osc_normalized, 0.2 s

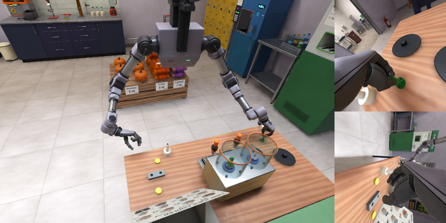R 399 -341 133, 67 38 -64, -50 87 0, 36, tips 15 21 125, 23 72 125, 5 72 126, -11 40 66, -27 38 59. L 383 668 66, 0 0 -100, -54 -84 0, 5, tips 15 -35 124, 21 -57 125, 5 -54 126, -11 -40 61, -27 -38 55. Base. Camera 1135 -277 1038, -75 15 -64, 17 99 3

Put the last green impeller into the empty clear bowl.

[0.000, 0.000, 0.000, 0.000, 0.000, 0.000, 0.25, 0.000, 0.000, 0.000, 0.000, 0.000, 0.000, 0.000, 0.000, 0.000, 0.000, 0.000, 0.000, 0.000, 0.000, 0.000, 0.000, 0.001, 0.007, 0.000, 0.000, 0.000, 1.00, 0.000, 0.000, 0.000, 0.000, 0.000, 0.000, 0.000, 0.000, 0.000, 0.000, 0.000, -0.010, 0.000, 0.000, -0.006, 0.000, 0.000, 0.000]
